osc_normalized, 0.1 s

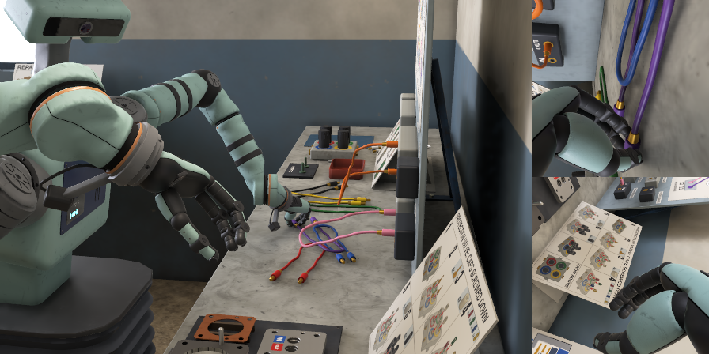R 475 -461 387, 58 -21 -79, 34 94 0, 27, tips 13 20 105, 18 59 106, 4 59 106. L 385 645 14, -22 59 -77, -87 -48 -12, 10, tips 13 -27 105, 18 -51 106, 3 -48 106. Base. Camera 653 -1130 659, -18 94 -28, 98 19 -2

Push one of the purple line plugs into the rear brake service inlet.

[0.001, 0.002, 0.000, 0.000, 0.000, 0.000, 0.32, 0.000, 0.000, 0.000, 0.000, 0.000, 0.000, 0.000, 0.000, 0.000, 0.000, 0.000, 0.000, 0.000, 0.000, 0.000, 1.00, 0.000, -0.024, -0.014, -0.001, 0.019, -0.005, 0.006, 0.009, -0.002, 0.000, 0.000, 0.000]
